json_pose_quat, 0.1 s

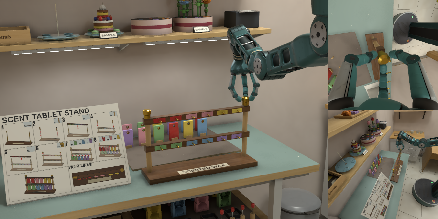R 643 -87 261, -28 2 -96, -80 55 24, 33, tips 0 -25 153, 22 13 153, -21 12 152. Base. Camera -701 700 667, 91 -31 -28, -33 -94 -3
{"arm": {"position": [0.643, -0.087, 0.261], "rotation": [0.119, 0.468, -0.873, -0.075], "gripper": 0.033, "thumb": [0.000, -0.025, 0.153], "index": [0.022, 0.013, 0.153], "middle": [-0.021, 0.012, 0.152]}, "base": [0.000, 0.000, 0.000]}

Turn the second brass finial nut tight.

{"arm": {"position": [0.643, -0.088, 0.261], "rotation": [0.122, 0.542, -0.829, -0.063], "gripper": 0.022, "thumb": [0.000, -0.019, 0.152], "index": [0.016, 0.010, 0.152], "middle": [-0.017, 0.010, 0.152]}}
